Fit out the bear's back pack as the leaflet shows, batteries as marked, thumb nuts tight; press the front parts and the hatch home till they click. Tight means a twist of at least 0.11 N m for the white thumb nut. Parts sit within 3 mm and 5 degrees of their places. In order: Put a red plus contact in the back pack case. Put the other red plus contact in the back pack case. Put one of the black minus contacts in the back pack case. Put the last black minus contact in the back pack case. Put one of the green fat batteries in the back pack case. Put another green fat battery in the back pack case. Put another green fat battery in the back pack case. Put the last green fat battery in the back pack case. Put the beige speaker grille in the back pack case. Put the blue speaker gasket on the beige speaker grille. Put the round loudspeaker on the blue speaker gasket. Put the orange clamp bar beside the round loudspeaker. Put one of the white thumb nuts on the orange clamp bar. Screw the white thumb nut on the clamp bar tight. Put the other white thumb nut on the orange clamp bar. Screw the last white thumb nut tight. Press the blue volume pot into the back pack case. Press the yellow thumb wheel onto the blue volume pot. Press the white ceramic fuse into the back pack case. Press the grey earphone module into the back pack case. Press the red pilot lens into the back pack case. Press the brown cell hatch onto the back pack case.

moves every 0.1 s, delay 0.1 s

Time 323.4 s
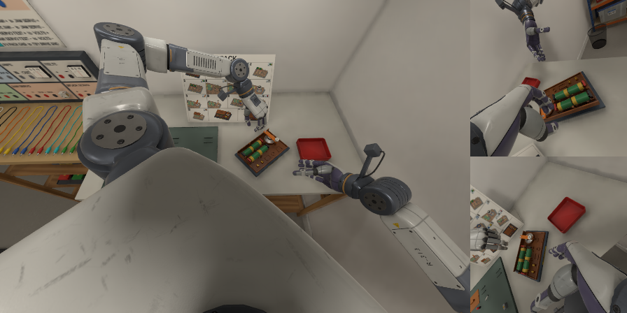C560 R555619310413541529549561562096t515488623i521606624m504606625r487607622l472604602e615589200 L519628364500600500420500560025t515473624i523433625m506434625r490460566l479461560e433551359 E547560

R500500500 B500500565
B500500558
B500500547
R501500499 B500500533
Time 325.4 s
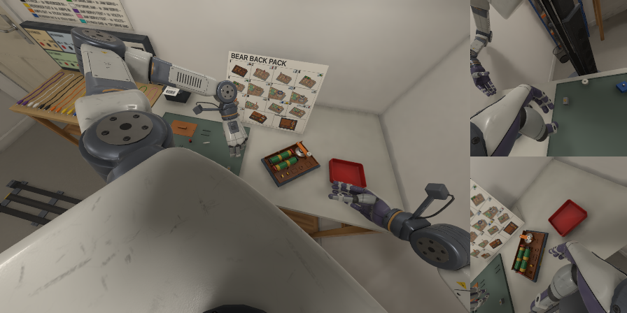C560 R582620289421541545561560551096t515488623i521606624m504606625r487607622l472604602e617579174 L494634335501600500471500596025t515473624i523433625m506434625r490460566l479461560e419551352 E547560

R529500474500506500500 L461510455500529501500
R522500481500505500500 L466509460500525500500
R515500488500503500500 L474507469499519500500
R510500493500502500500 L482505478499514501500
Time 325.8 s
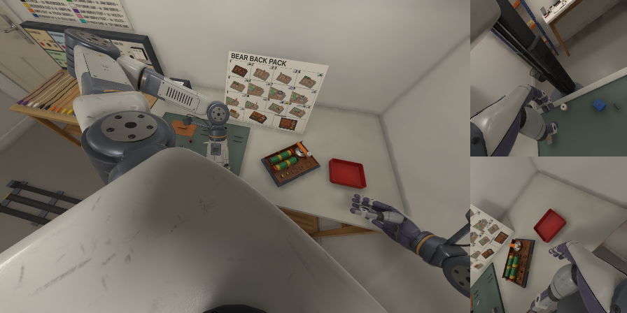C560 R593619279425541552565560546096t515488623i521606624m504606625r487607622l472604602e615571161 L479638317500600500510500600025t515473624i523433625m506434625r490460566l479461560e415551349 E547560

R505501497 L488503487500509501500
L493502492500505500500
R500500500 L497501497500502500500
L499500499
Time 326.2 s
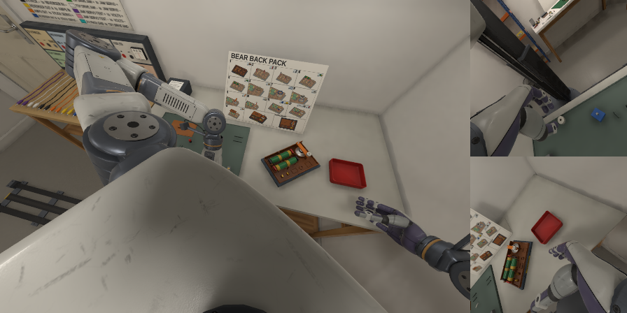C560 R595619278426541553566560546096t515488623i521606624m504606625r487607622l472604602e614570159 L475639311500600500522500598025t515473624i523433625m506434625r490460566l479461560e415552348 E547560

hold
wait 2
L500504501
L500508501
L499512501499501500500
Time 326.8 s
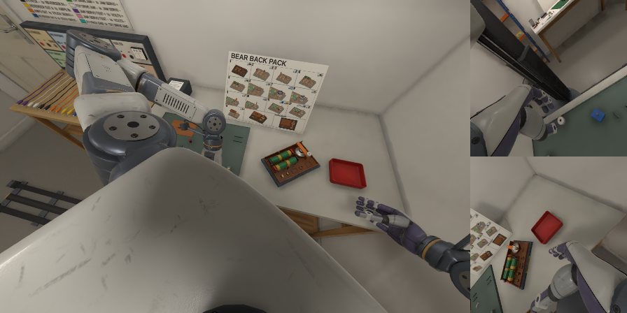C560 R595619278426541553566560546096t515488623i521606624m504606625r487607622l472604602e614570159 L475640311500600500522500598025t515473624i523433625m506434625r490460566l479461560e415552349 E547560

L499514501e508502506
L500516502
L500517501
L500515500
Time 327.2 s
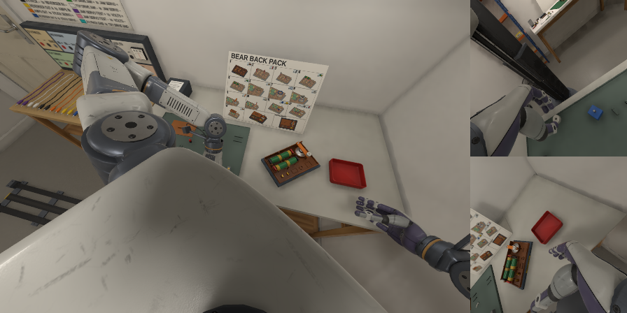C560 R595619278426541553566560546096t515488623i521606624m504606625r487607622l472604602e614570159 L474645312500600499523501597025t515473624i523433625m506434625r490460566l479461560e418553351 E547560

L500511500
L500507500
L500504500
hold
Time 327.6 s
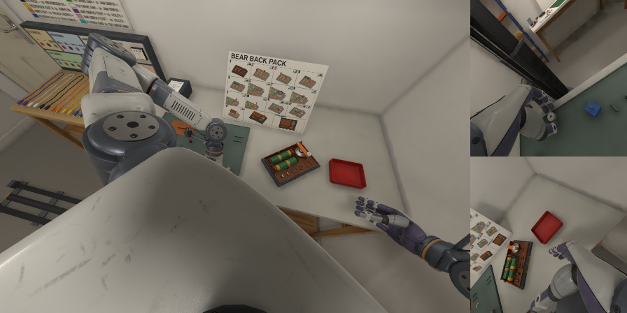C560 R595619278426541553566560546096t515488623i521606624m504606625r487607622l472604602e614570159 L474650312500600499523501597025t515473624i523433625m506434625r490460566l479461560e421555352 E547560

Lt499500500
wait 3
L500500500
hold
hold
Lt499495500i500504500m500504500
Lt500495500
Lt500495500i500504500m500504500
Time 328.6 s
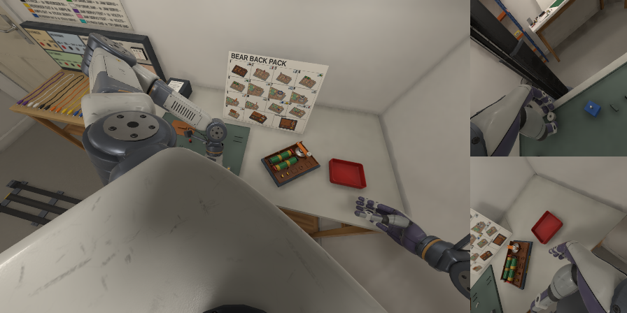C560 R595619278426541553566560546096t515488623i521606624m504606625r487607622l472604602e614570159 L474650312500600500523501597022t515472625i523435625m506436625r490460566l479461560e421555352 E547560

Lt500494499i500504500m500504500
Lt500495500i500504500m500504500
Lt500496500i500504500m500505500
Lt500501500i500505500m500505500
